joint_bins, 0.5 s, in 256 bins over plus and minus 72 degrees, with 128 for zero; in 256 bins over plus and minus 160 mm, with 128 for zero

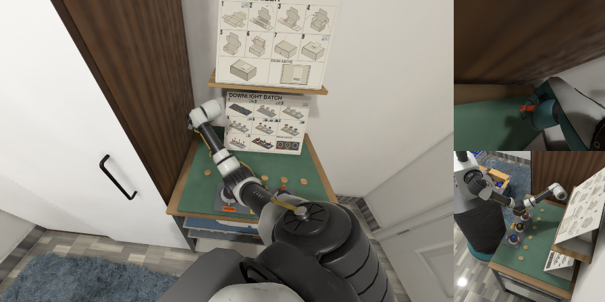R joints 43 21 76 8 -75 -12, 627 -448 98, 5 -26 -96, 100 0 5, 1, tips 17 36 124, 17 57 125, 7 45 63, -10 43 56, -22 42 51. Torso joints 301. Base. Head -43 42. Camera 76 -80 604, 50 -49 -71, -68 -73 3

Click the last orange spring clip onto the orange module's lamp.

124 125 116 126 141 128 1 128 128 128 128 128 128 128 128 128 128 128 128 128 128 128 161 128 128 128 128 128
